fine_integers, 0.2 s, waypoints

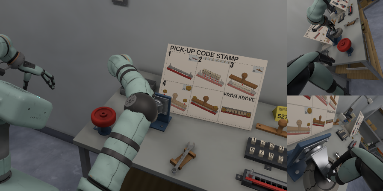R 640 -168 983, 0 0 -100, 16 -99 0, 3, tips 13 28 104, 13 49 105, 5 37 60. L 480 201 1056, -1 0 -100, -64 76 0, 81, tips 13 10 103, 18 -89 104, 3 -90 105. Base. Camera -156 -493 1682, 74 31 -60, 41 -91 3
64003,-16821,98316,31299,2447,12,258,1300,2777,10399,1328,4899,10489,534,3692,5952,47989,20118,105576,10754,-29458,-8,8060,1268,1039,10329,1778,-8906,10425,344,-8955,10524,0,0,0

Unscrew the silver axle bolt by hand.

64030,-16821,98291,30657,6908,16,0,1303,3853,10129,1472,3955,10131,533,3694,5683,47980,20173,105564,10754,-29461,-18,8060,1268,1033,10331,1784,-8902,10426,345,-8952,10525,7,0,0
